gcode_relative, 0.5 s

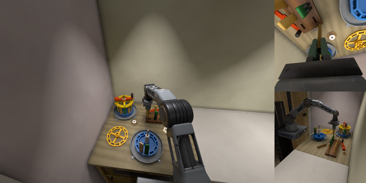R 607 161 192, 2 0 -100, -96 28 -3, 8. Base. Camera 27 178 769, 80 10 -59, 12 -99 0

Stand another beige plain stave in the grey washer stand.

G91 G1 X-111.2 Y25.2 Z-0.6 A0.2 B0.2 C-19.9 S0.0
